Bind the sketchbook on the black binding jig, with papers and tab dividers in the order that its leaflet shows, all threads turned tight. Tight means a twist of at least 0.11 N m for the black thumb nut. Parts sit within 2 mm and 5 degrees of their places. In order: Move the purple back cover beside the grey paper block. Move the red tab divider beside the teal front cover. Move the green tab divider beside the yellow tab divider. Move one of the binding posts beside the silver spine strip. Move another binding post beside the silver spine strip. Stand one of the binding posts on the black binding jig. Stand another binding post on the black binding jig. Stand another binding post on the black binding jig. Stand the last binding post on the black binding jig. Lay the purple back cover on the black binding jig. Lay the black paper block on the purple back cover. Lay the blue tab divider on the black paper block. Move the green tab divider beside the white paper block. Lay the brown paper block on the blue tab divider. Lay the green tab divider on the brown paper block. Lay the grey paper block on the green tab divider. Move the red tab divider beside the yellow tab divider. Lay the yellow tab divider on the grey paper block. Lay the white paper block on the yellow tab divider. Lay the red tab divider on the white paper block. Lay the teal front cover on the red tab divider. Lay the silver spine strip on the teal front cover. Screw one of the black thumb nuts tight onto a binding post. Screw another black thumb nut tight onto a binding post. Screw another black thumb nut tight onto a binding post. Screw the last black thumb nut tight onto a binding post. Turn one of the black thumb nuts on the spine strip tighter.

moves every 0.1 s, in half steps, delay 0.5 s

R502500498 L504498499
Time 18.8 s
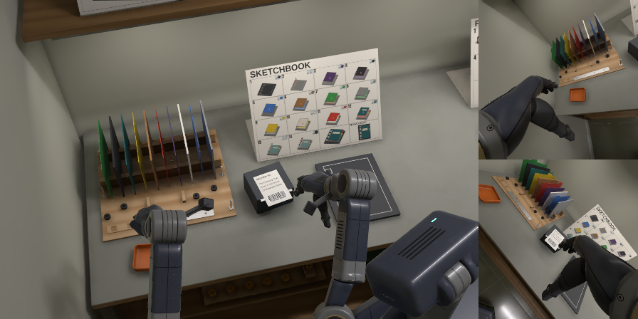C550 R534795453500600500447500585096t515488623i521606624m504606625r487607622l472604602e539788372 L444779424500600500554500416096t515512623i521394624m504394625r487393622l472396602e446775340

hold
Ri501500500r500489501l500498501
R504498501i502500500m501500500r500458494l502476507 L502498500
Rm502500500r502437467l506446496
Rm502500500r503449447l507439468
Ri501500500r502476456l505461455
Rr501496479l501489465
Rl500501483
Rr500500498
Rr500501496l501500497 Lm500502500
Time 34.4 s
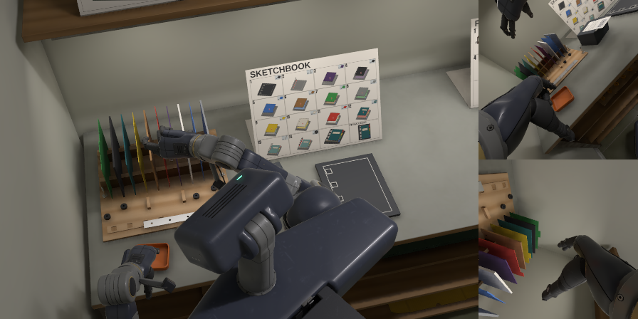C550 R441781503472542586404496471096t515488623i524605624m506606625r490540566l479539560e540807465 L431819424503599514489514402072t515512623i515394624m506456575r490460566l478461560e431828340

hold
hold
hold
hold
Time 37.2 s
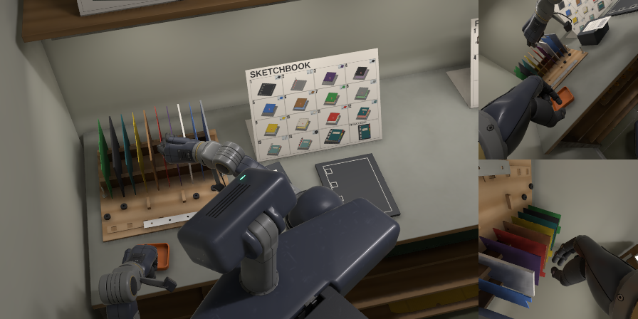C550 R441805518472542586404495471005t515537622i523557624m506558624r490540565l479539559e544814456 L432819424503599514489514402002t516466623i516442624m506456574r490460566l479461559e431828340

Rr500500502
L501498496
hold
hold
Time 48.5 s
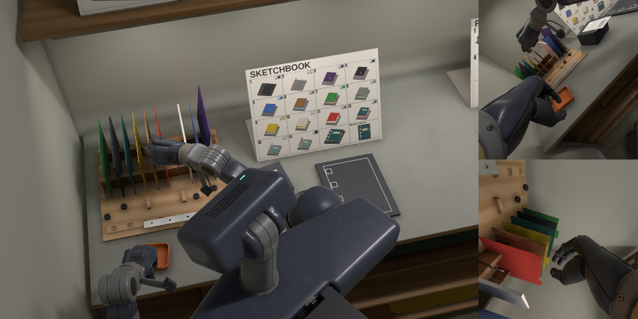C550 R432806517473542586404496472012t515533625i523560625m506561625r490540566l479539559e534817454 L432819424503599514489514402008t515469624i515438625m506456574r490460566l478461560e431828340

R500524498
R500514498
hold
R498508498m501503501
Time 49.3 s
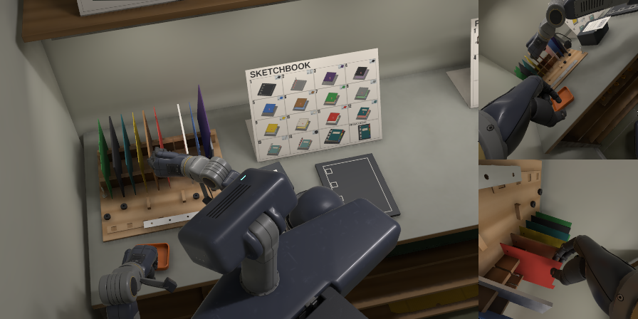C550 R432817516473542587404496472011t515533625i523560625m506558625r490540566l479539559e535820448 L433818423503599514489514402008t515469624i515438625m506456574r490460566l478461560e431828340

Rt502513495i498488494m499492499
Rt504520491i498488494m501491497
Rm502490495
Ri500488494m502491495
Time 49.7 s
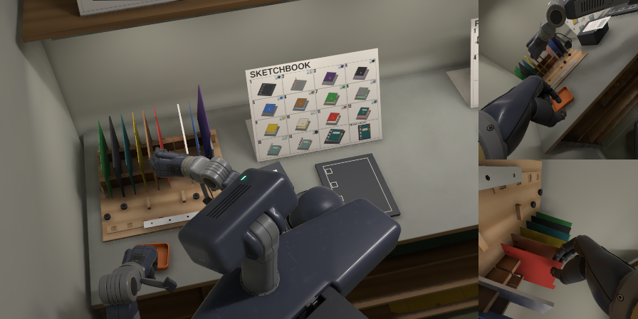C550 R432818516473542586404496471000t516541624i522554624m504556625r490540566l479539559e535821448 L432819423503599514489514402008t515469624i515438625m506456574r490460566l478461560e431828340

Rm502493495
Rm502494496
Rt503519491m501495496
hold
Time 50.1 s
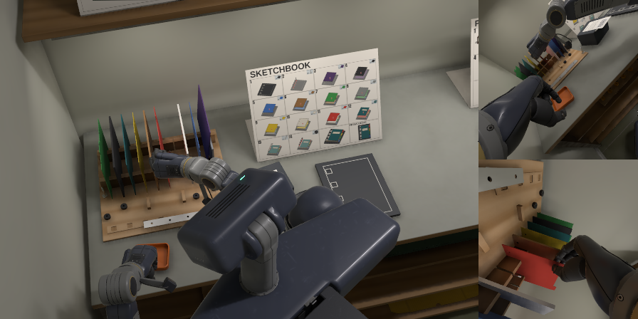C550 R432818516473542586404497471000t516542623i519553622m503553626r490540566l479539559e535821448 L432819423503599514489514402008t515469624i515438625m506456574r490460566l478461560e431828340

hold
hold
R500486498
R500468498
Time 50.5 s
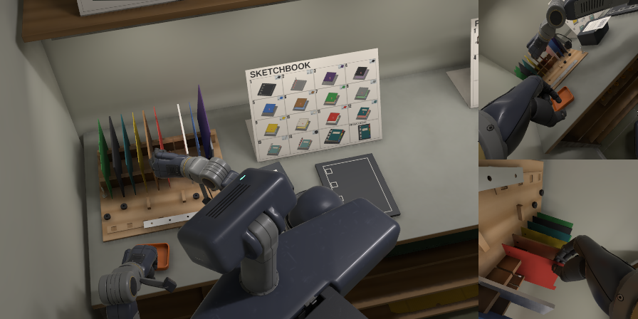C550 R432818516473542586404497471000t516542623i521553623m505554625r490540566l479539559e535821448 L432819423503599514489514402008t515469624i515438625m506456574r490460566l478461560e431828340

R500444498
R500424498
R500414498
R502408498e492460553
R500404498
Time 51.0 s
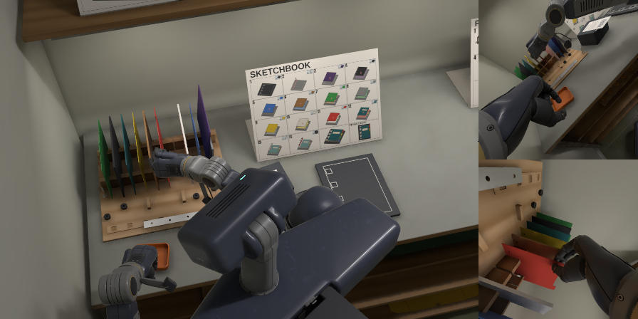C550 R432815516473543586404497471000t516542623i521553623m505554624r490540566l479539559e535820450 L432819424503599514489514402008t515469624i515438625m506456574r490460566l478461560e431828340

R500404498
R501404496
R498408498
R479428503
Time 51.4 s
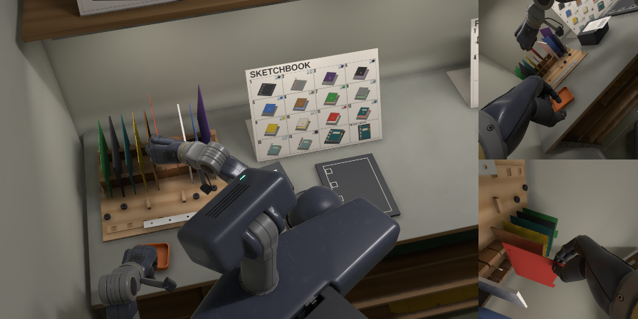C550 R432797516473542586404497471000t516542623i521553623m505554624r490540566l479539559e533813459 L432819424503599514489514402008t515469624i515438625m506456574r490460566l478461560e431828340

R458456510
R443484513502500500500
R437500514
R435506514
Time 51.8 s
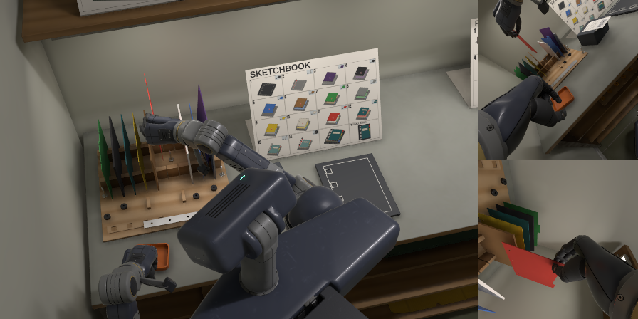C550 R432777516473542586404497471000t516542623i521553623m505554624r490540566l479539559e528802470 L432819424503599514489514402008t515469624i515438625m506456574r490460566l478461560e431828340

R437506512
R452504511
R467502507
R483502503
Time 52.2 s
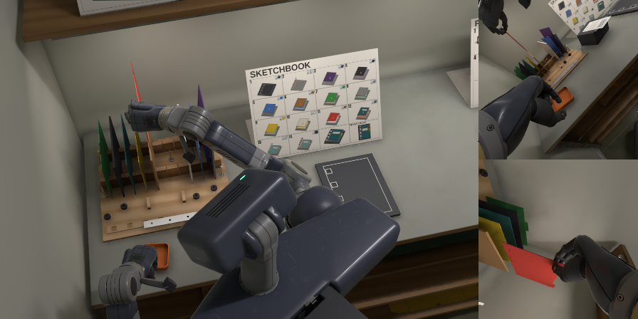C550 R420772520473542586404497472000t516542623i521553623m505554624r490540566l479539559e519794474 L432819424503599514489514402008t515469624i515438625m506456574r490460566l478461560e431828340

hold
hold
hold
hold
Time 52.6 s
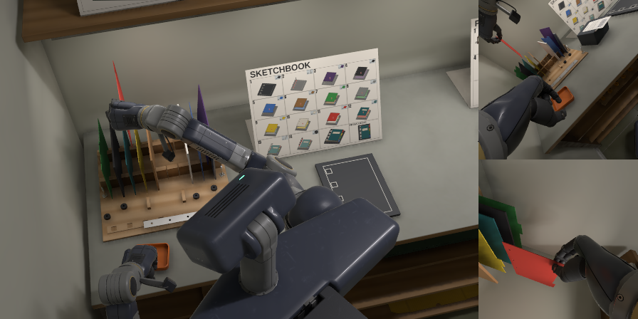C550 R409773522473542587404497472000t516542623i521553623m505554624r490540566l479539559e511790475 L432819424503599514489514402008t515469624i515438625m506456574r490460566l478461560e431828340

hold
hold
hold
R502498498
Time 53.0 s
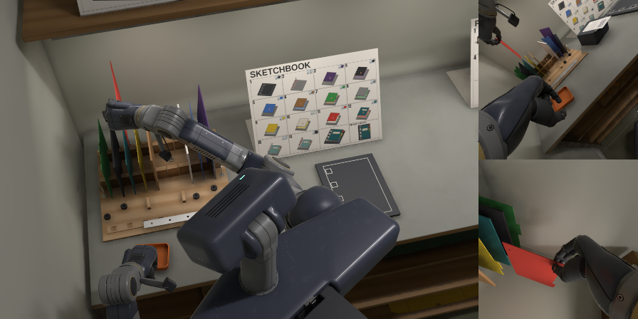C550 R408773523473542587404497471000t516542623i521553623m505554624r490540566l479539559e510790475 L432819423503599514489514402008t515469624i515438625m506456574r490460566l478461560e431828340

hold
hold
R502512498502502502500
R500526498506506503500
R500540498506506503500
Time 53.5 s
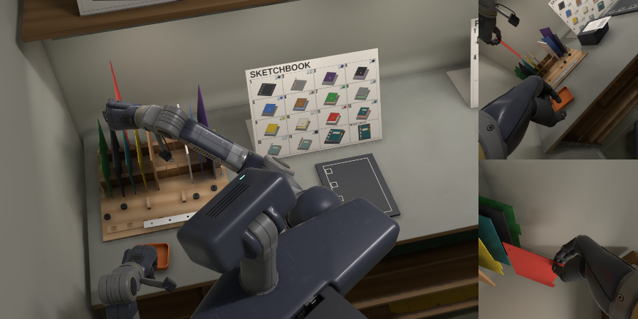C550 R408773523473542587404497471000t516542623i521553623m505554624r490540566l479539559e511790475 L432819424503599514489514402008t515469624i515438625m506456574r490460566l478461560e431828340

R501548496
R503554496
R502554498e512524486
R500554500500502500500e510522485
R498554498
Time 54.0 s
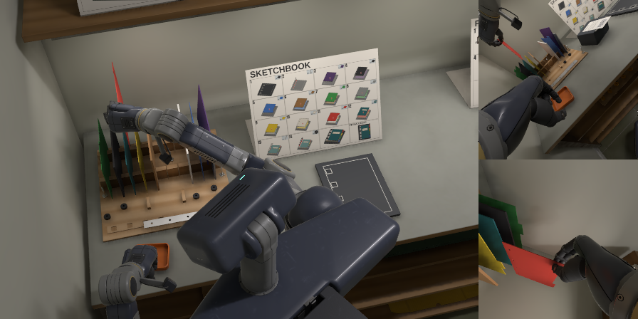C550 R408777523475540588404497474000t516542623i521553623m505554624r490540566l479539559e511795472 L432819424503599514489514402008t515469624i515438625m506456574r490460566l478461560e431828340

R495548495501500496500
R491542494503500492500
R489538494504500488500
R486536496502500486500
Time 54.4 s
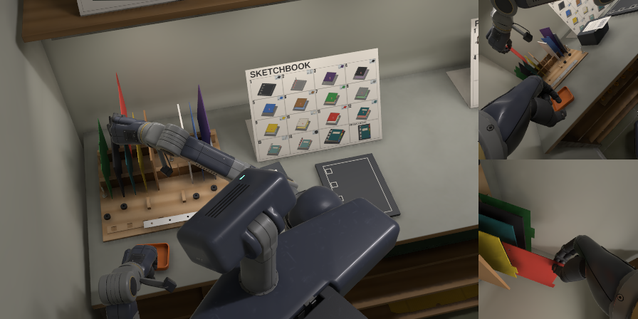C550 R408789523475539589403496475000t516542623i521553623m505554624r490540566l479539559e514801469 L432818423503599514489514402008t515469624i515438625m506456574r490460566l478461560e431828340

R488530496502500490500
R492524497503500494500
R496518497503500496500
R501512496
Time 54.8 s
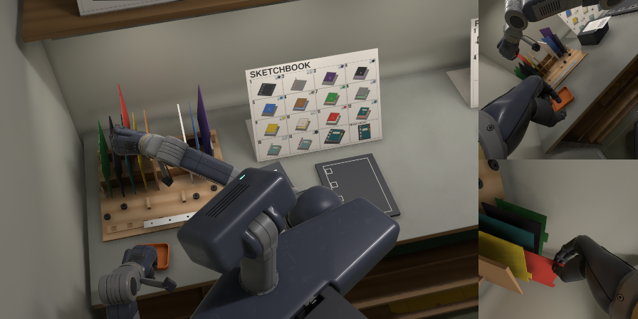C550 R407800522477539589403500475000t516542623i521553623m505554624r490540566l479539559e513804466 L432819424503599514489514402008t515469624i515438625m506456574r490460566l478461560e431828340

R503506496
hold
hold
hold
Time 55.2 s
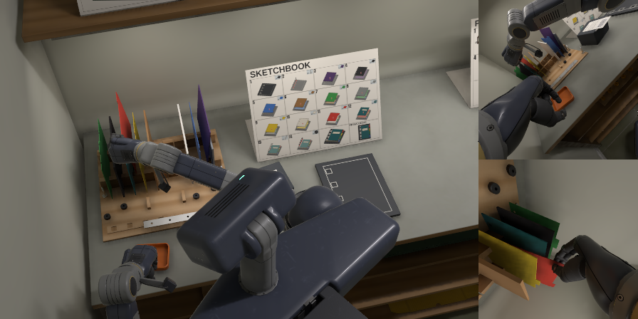C550 R404807522480539590403508476000t516542623i521553623m505554624r490540566l479539559e511804465 L432819424503599514489514402008t515469624i515438625m506456574r490460566l478461560e431828340

hold
Rt501510496i500494497m500499499
Rt501500500i500499500m500499500
Rt500498500i500501500m500501500
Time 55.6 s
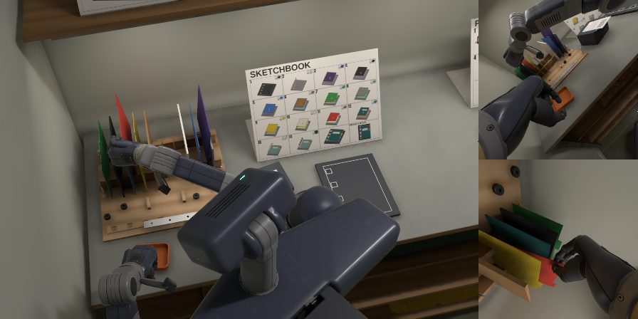C550 R404808522480539590403508475000t516542623i521553623m505554624r490540566l479539559e511804465 L432819423503599514489514402008t515469624i515438625m506456574r490460566l478461560e431828340

Rt500497500i500502500m500502500
R502502500
R500500498m500502500
R504494486t500498500i500501500m500502500
R506490473t500496501i501503502m501503501
R509484459t500496501i502502502
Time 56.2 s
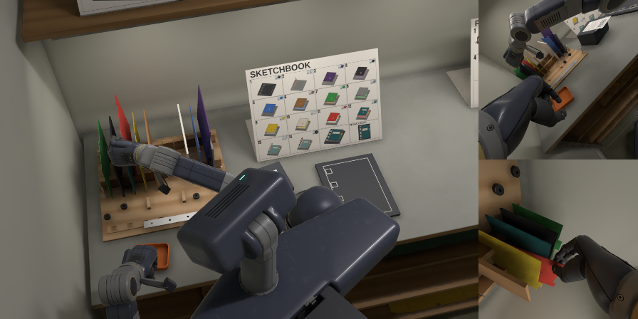C550 R404808522480539590403508475000t515540623i521554623m505555625r490540566l479539559e511804465 L432819423503599514489514402008t515469624i515438625m506456574r490460566l478461560e431828340

R506478450t500496501i502503502
R484470447498498502500m501501500
R461464449497498504500
R443472450494498509500i501501500
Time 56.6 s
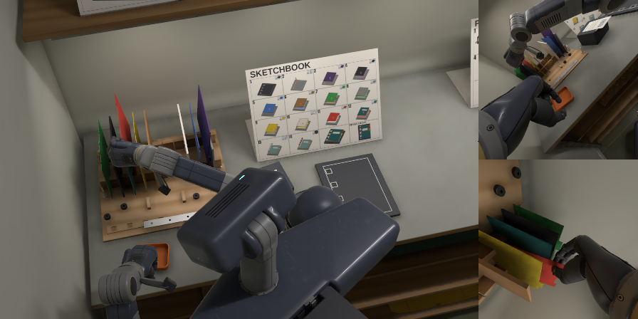C550 R405808520481539590403508476004t515538623i521556623m505558625r490540566l479539559e511805464 L432819424503599514489514402008t515469624i515438625m506456574r490460566l478461560e431828340

R436490457492496515500
R446506481494494513500
R464514509496496510500
R480516523
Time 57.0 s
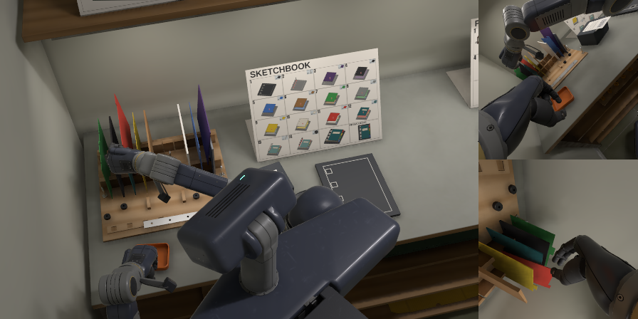C550 R403803510479540589404507474011t515534624i523559625m506560625r490540566l479539559e508805463 L432818423503599514489514402008t515469624i515438625m506456574r490460566l478461560e431828340

R492512523
R500506514
hold
hold
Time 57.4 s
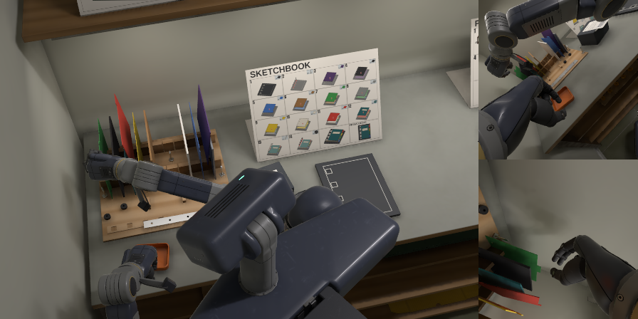C550 R390802504473542587404497472012t515534624i524560625m507560625r490540566l479539559e501804461 L432819423503599514489514402008t515469624i515438625m506456574r490460566l478461560e431828340

R502498498
hold
hold
R504508499
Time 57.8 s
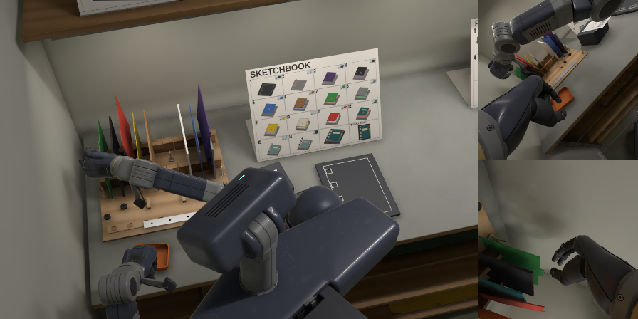C550 R388804508472542586404496471012t515534624i524560625m507560625r490540566l479539559e500803461 L432819424503599514489514402008t515469624i515438625m506456574r490460566l478461560e431828340

R505520497
R507530497500500502500
R505534497
R504538499
R503536496
R502530498
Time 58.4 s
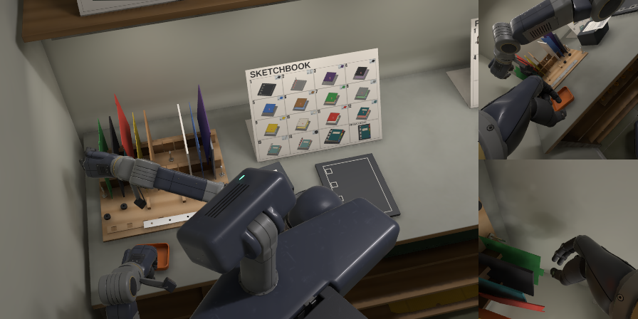C550 R388806508472542586404496471012t515534624i524560625m507560625r490540566l479539559e501804461 L432819423503599514489514402008t515469624i515438625m506456574r490460566l478461560e431828340

R502522498
R502512498
hold
hold
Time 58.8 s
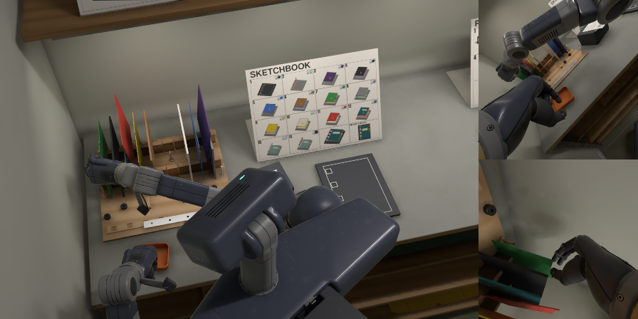C550 R389814508472542586404495471012t515534624i524560625m507560625r490540566l479539559e502807458 L432819423503599514489514402008t515469624i515438625m506456574r490460566l478461560e431828340

hold
hold
R502498500
hold
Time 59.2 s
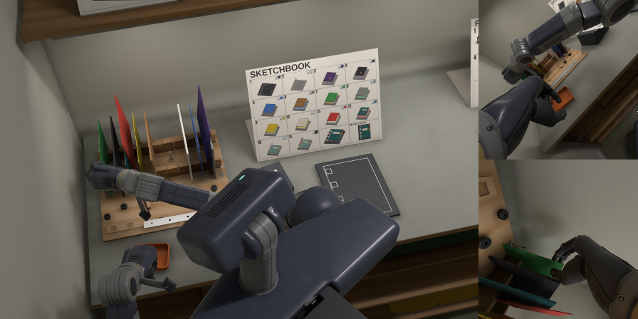C550 R389818508472542586404495471012t515534624i524560625m507560625r490540566l479539559e503809457 L432819423503599514489514402008t515469624i515438625m506456574r490460566l478461560e431828340

R502498500
hold
Rt499499500
hold
Ri497488495m498492498
Rt503519495
Rt503520495i497488495
Ri498488494
Ri499488494m499498500
Rm499496499
Rm499494498
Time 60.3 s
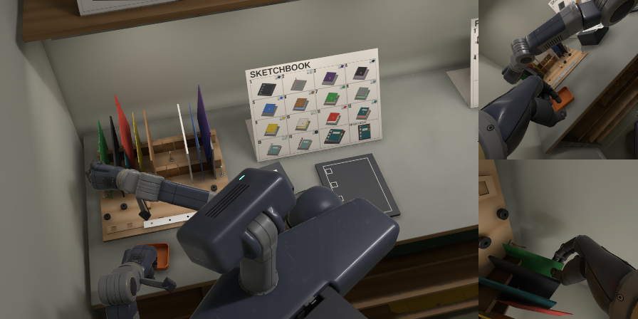C550 R389818508472542586404495471002t515537624i522552622m505554624r490540566l479539559e503808457 L432819423503599514489514402008t515469624i515438625m506456574r490460566l478461560e431828340

Rm500493497
Rm501493496
Ri499489495
hold
